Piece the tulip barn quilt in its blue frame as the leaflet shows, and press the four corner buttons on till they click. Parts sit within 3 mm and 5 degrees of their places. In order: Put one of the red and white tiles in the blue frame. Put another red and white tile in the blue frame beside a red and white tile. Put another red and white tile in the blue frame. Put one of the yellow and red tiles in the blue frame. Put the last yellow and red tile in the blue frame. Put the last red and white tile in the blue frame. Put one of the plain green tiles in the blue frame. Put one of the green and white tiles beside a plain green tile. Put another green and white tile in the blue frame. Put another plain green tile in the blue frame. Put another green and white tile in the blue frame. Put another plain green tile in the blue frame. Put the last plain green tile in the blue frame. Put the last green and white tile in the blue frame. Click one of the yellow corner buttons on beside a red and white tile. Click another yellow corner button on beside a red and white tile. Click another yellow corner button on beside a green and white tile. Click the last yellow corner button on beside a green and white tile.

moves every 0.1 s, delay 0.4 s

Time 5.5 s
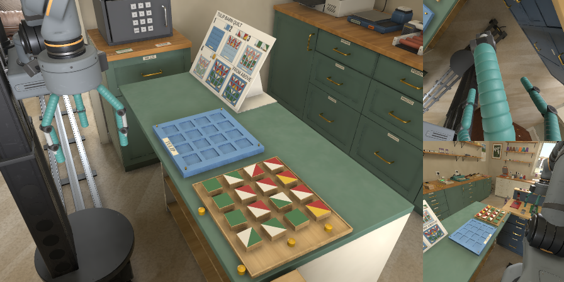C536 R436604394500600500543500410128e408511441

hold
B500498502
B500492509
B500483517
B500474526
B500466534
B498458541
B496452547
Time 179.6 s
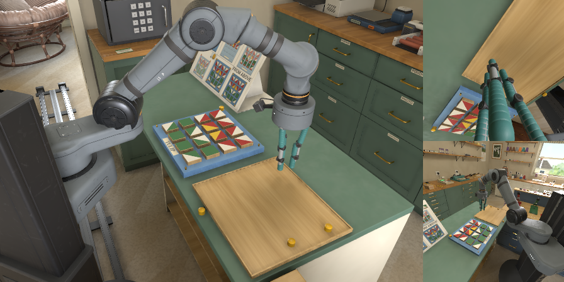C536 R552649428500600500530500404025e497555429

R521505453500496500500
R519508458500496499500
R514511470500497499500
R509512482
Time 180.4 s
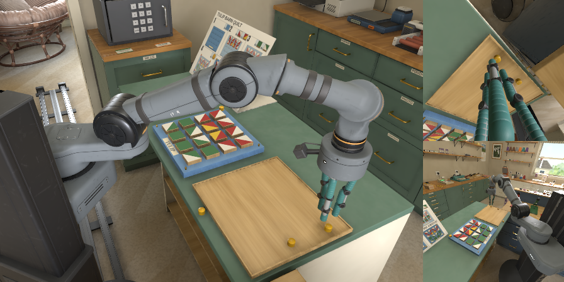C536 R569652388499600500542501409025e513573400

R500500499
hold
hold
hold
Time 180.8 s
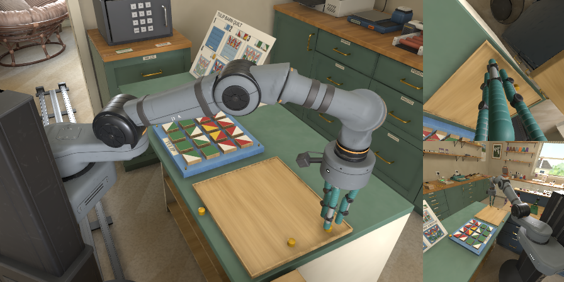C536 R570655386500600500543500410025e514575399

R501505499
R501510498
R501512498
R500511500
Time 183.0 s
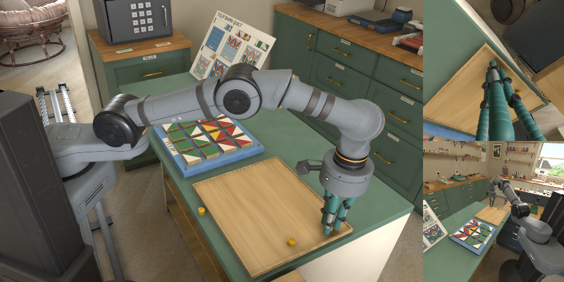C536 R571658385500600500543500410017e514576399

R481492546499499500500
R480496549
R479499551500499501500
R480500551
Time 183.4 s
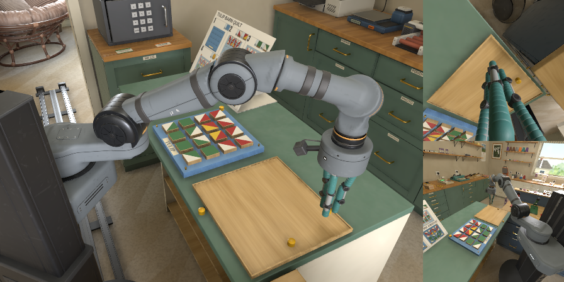C536 R568649392500600501543500410017e511569403

R480500551500499501500
R479499551500498501500
R479499550
R479500550
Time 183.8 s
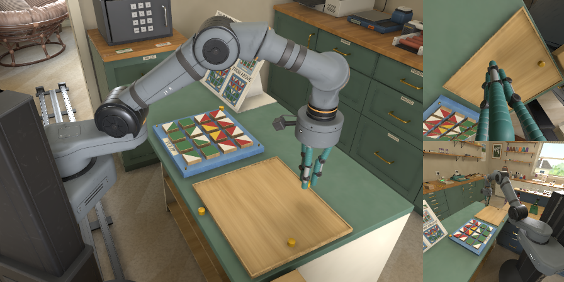C536 R560647413501600500545499410017e503559419

R480501551501499500500
R480501550e484498532
R481502547500499500500
R483503543
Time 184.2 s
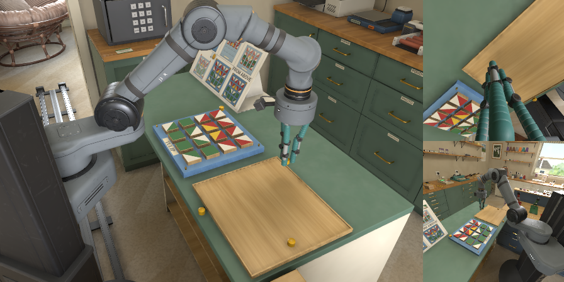C536 R551647436500600499546499411017e495554433

R488505531500499501500
R492506518501499501500
R497505508
R499503502
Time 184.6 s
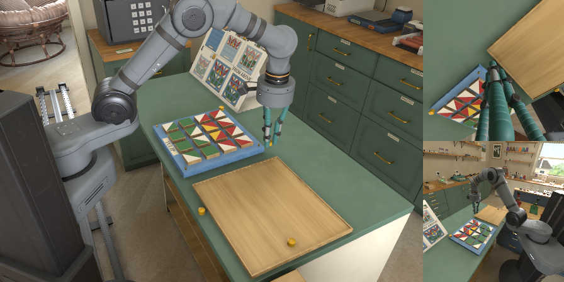C536 R542647457500600500547500412017e488552447

hold
hold
hold
R499507500
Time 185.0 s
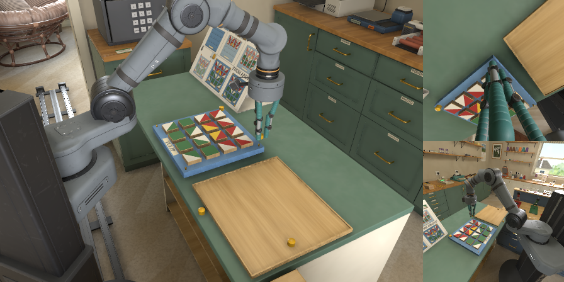C536 R538649467500600500548500412017e487553452

R498514500
R499513500
R500508500
R500506500
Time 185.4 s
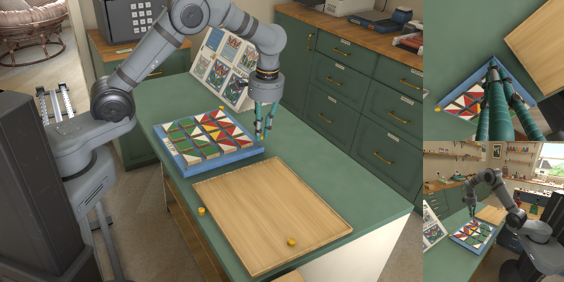C536 R538650467500600500548500412017e487553452

R500505500
R500504500
hold
hold
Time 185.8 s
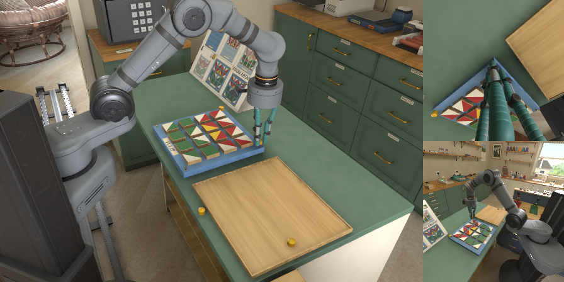C536 R538655467500600500548500412017e488555453

hold
R500503500
R500505500
R500506500
R500508500
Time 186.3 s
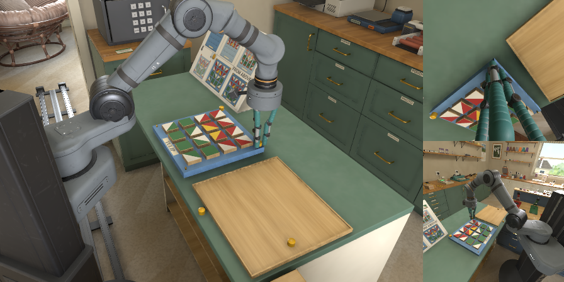C536 R538656467500600500548500412017e488555453

hold
hold
hold
R500503500
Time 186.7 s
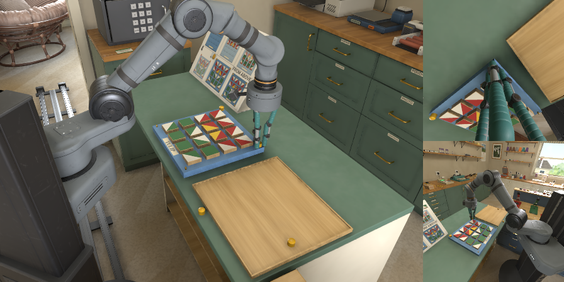C536 R538657467500600500548500412017e488556453

R500499500
R500498500
hold
hold
R500499500500500500514
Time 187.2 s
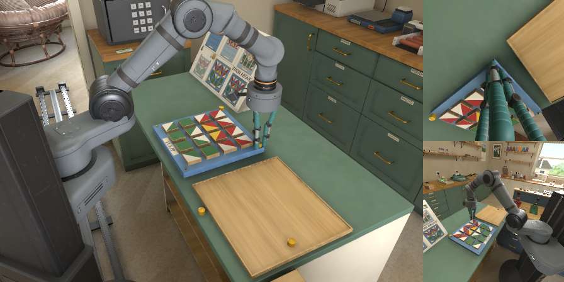C536 R538658467500600500548500412017e488556453

R500498500
R500489500
R500481499
R500483494
R501489486
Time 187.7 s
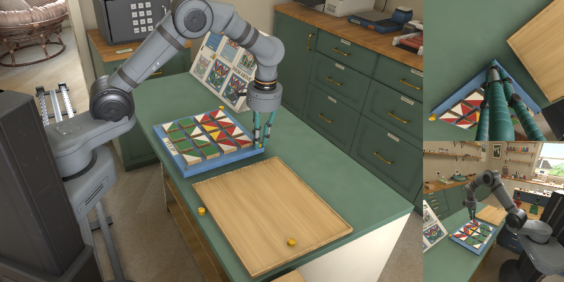C536 R538658467500600500548500412018e488556453

R503494473500501500500
R505496462
R504497454
R505498450499501500500
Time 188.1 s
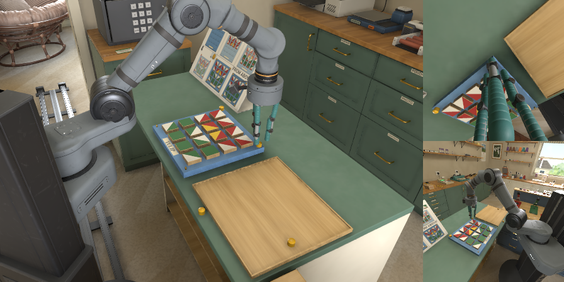C536 R538651466500600500548500413031e487553452

R505500449
R505500450500501501500
R505500450500501500500
R505500449500501500500
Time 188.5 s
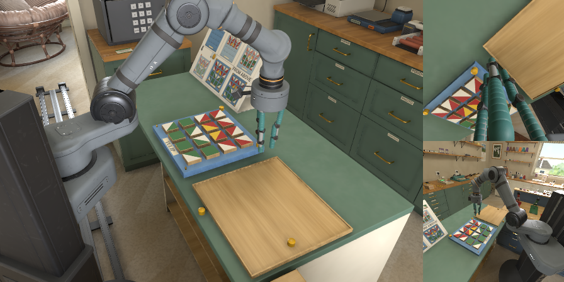C536 R539649451500600501548500412031e487550443

R504500449
R505500449499501500500
R505500450499502500500
R505500450
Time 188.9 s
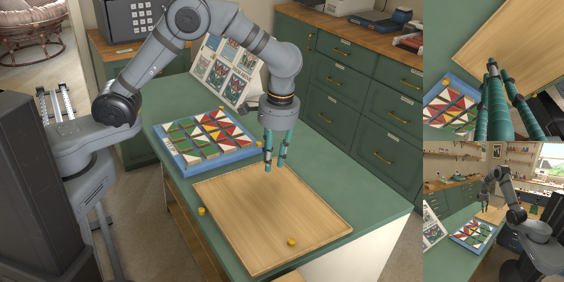C536 R542649428500600500546500411031e489549431

R505501449
R505502450500501500500
R505504453
R504508458
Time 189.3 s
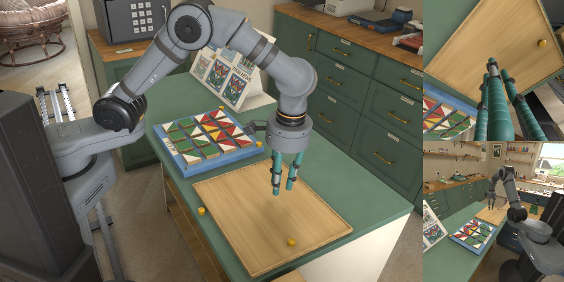C536 R543649406500600500545500411031e492550417

R503511470
R502512482499501499500
R501509492
R500504498
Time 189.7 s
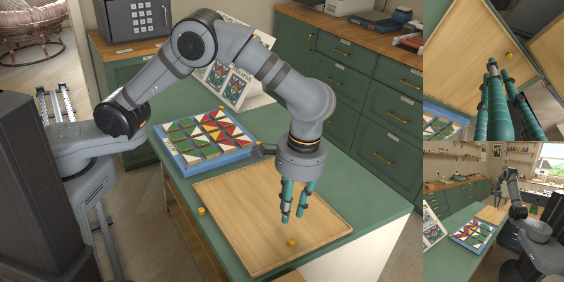C536 R545649387500600500544501410031e495553403

R500502500500500500500
hold
hold
hold
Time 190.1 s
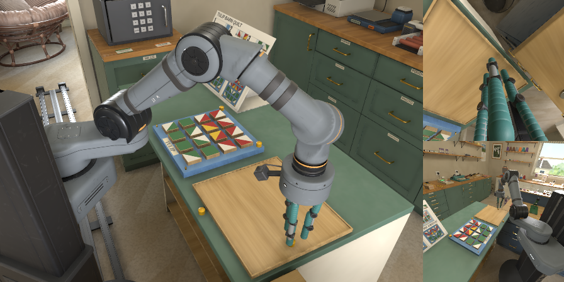C536 R546654375500600500543500410031e498557397

R499505501
R499510501
R499512501
R500511500
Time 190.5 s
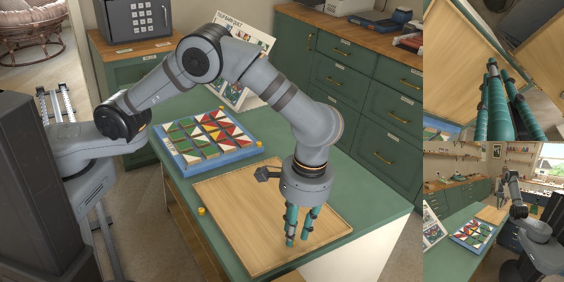C536 R546655375500600500543500410031e498557397

R500507500
R500504500
hold
hold
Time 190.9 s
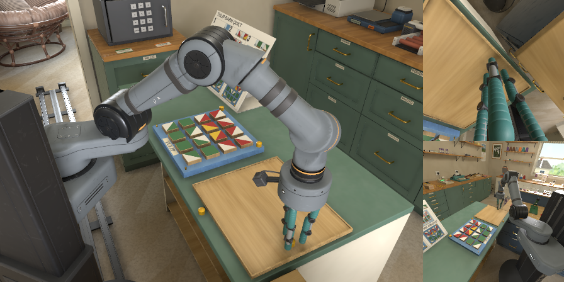C536 R546659375500600500543500410031e499558397

R500499500500500500478
hold
hold
hold
hold
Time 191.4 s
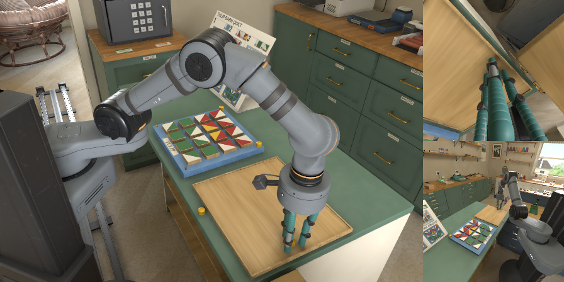C536 R546661375500600500543500410031e499559397

hold
R500498500
R500487500
R500475501
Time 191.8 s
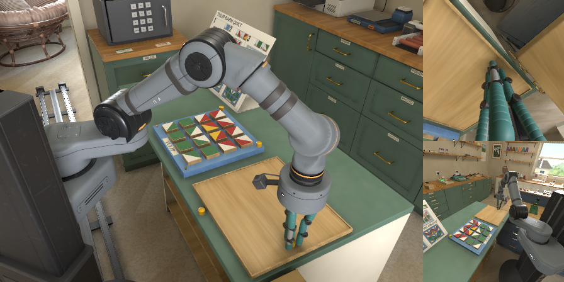C536 R546660375500600500543500410017e499559397

R496474504
R490480509
R481486518
R473489526
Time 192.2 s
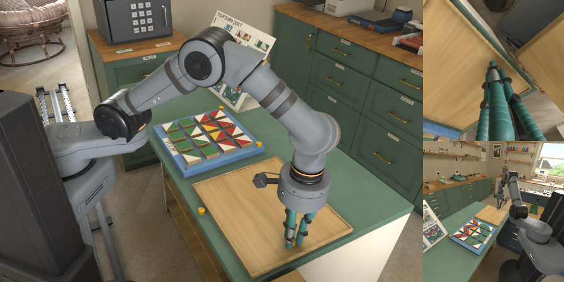C536 R546660375500600500543500410017e498558397

R468493532
R465496534
R464499535
R464500535500501501500
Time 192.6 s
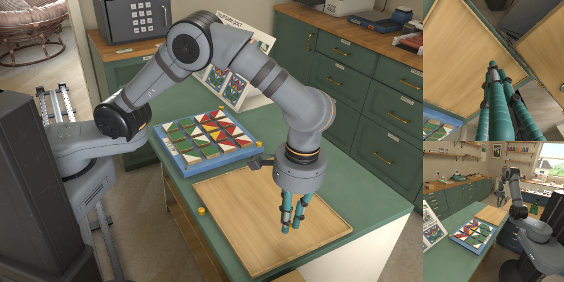C536 R542649379501600500543500410017e492551401

R464500534
R464499534
R464499534
R464500535
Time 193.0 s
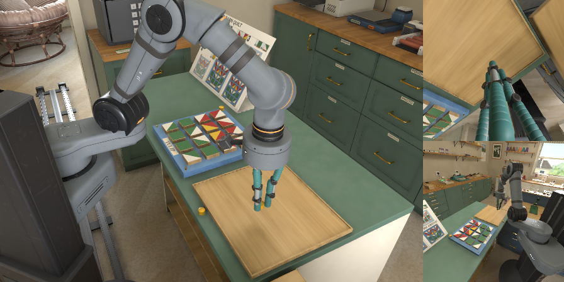C536 R527647394501600500543500410017e480543413

R464500535
R465500535
R465500535
R465501534500501502500
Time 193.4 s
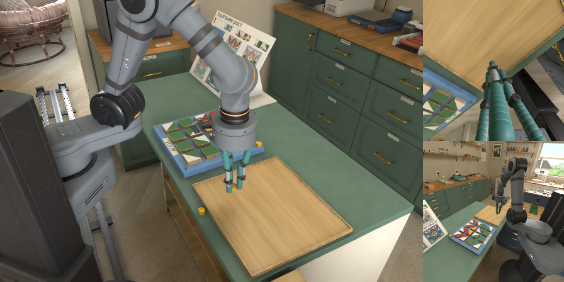C536 R511647409501600500542499409017e466537425

R467502532
R470503528e475500519
R478505520e483501516
R487506513e492501509
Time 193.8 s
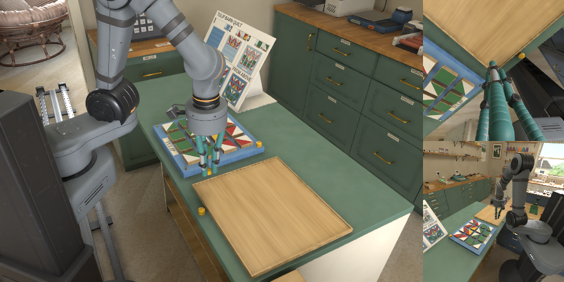C536 R495647425501600500542499409017e452534435

R495505506e499501504
R499504501e501501502
R500502500e501501501
Re499501501
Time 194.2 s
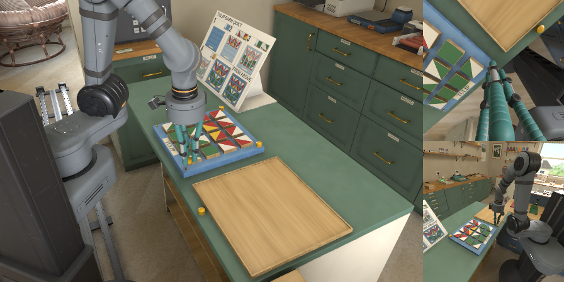C536 R482648437500600500542500409017e441533443

hold
hold
R500507501
R499513502
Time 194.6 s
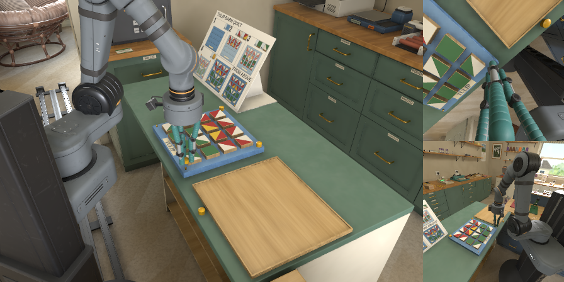C536 R481650438499600500541500409017e441534444

R499512502e506505502
R499508500e502505502
R499506500500500499500
R500505500
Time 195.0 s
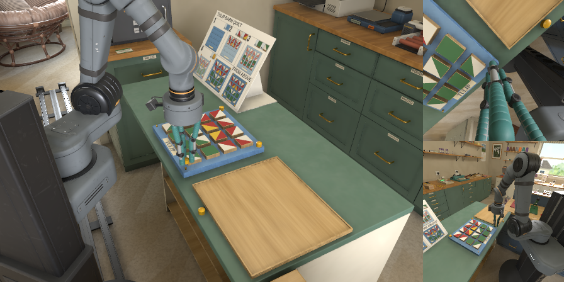C536 R481651438500600500541500409017e442534444

R500504500
hold
hold
hold
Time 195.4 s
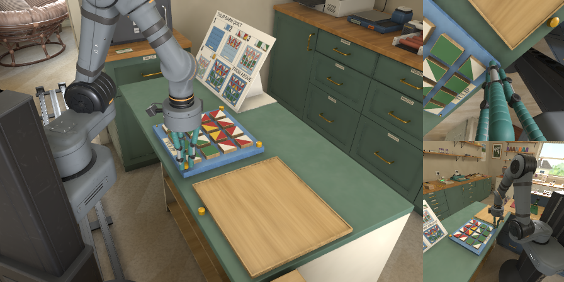C536 R481655439500600500542500409017e445536445

R500503500
R500505500
R500506500e503504500
R501507500e501506501
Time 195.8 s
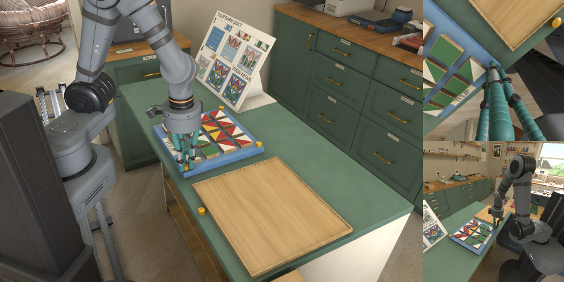C536 R481656439500600500542500409017e445536444

R501507500
R501506500
hold
hold
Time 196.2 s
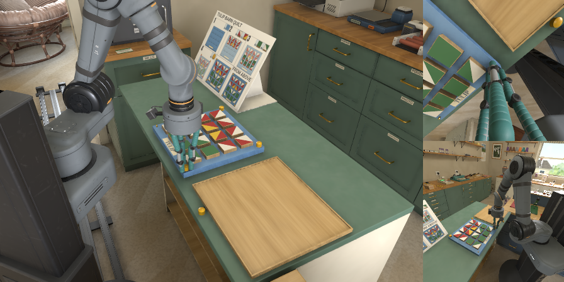C536 R481658439500600500541500409017e446537444

R501502500
R501499500
R501498500
hold
hold
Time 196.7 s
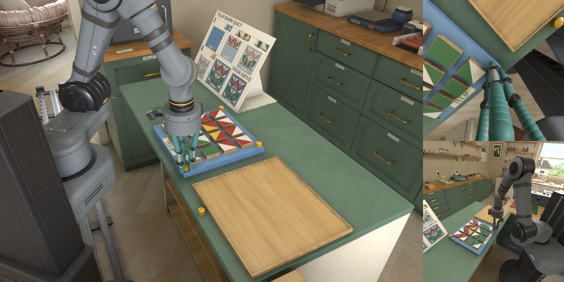C536 R481658439500600500541500409017e446538445

R500498500
R500498500500500500510
R500499500500500500508
R500495500
R500485500
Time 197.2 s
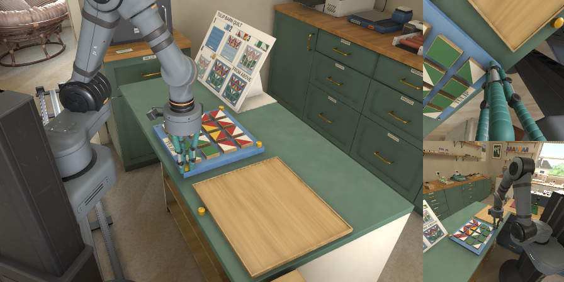C536 R481658439500600500542500409017e445538445

R501481497500501500500
R502486491500503500500
R506492479500505500503
R512495466500508500500
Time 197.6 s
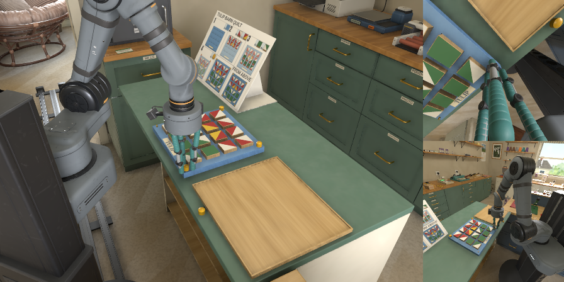C536 R481657439500600500542500409025e445537445

R515497456500511501500
R516499450500513501500
R517502450500513500500
R516506453499512500500
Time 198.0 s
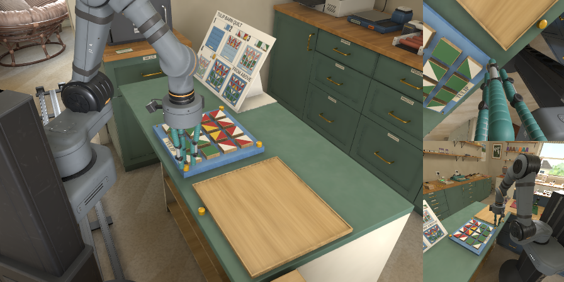C536 R481651436500600500539500408025e441535444

R512510462499509500500
R508514475499506499500
R504513487499504499500
R501508495
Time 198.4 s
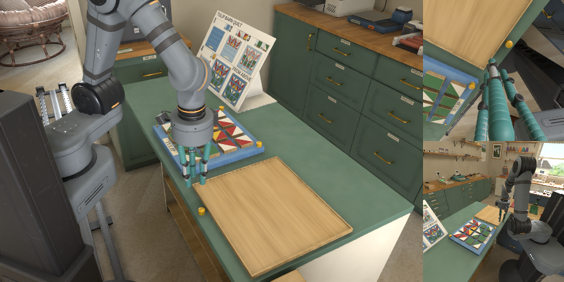C536 R488650416500600500523501403028e451537434

hold
R500501501
hold
hold
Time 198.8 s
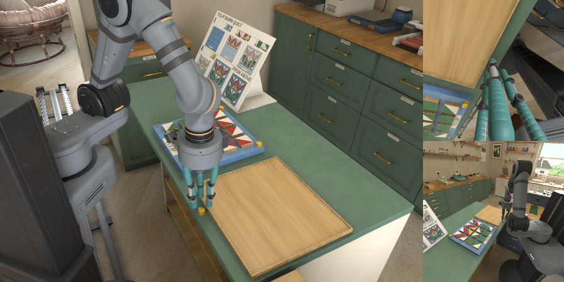C536 R493655402500600500510500400028e459540425

hold
R496503498
R492507496
R494510497
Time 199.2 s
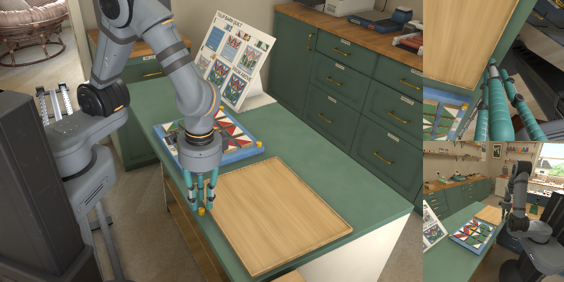C536 R493656401500600500509500400028e459541425

R498511499
R500510500
R500508500
R500505500
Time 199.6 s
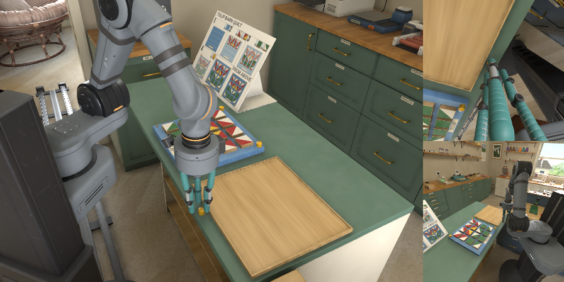C536 R491658400500600500509500400028e459541424

R500503500
R500501500
hold
R500500500500500500486
